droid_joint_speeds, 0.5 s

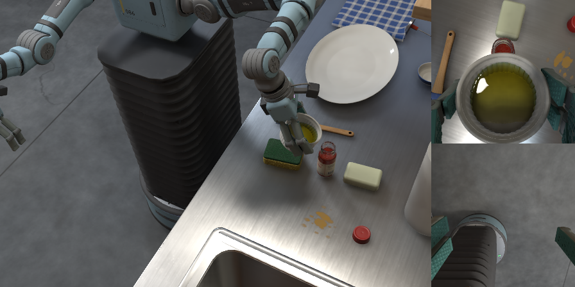R joints 70 0 46 0 -115 0, 553 -212 16, 0 0 -100, 0 -100 0, 120. L joints -4 114 92 -88 94 112, 285 584 142, -14 38 -91, 94 34 0, 87. Torso joints 289. Camera 984 843 1027, -51 -38 -77, -49 87 -10

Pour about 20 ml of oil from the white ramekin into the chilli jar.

[0.00, 0.00, 0.00, 0.00, 0.00, 0.00, 0.00, 0.00, 0.00, 0.00, 0.00, 0.00, 0.00, 0.37, 0.000]
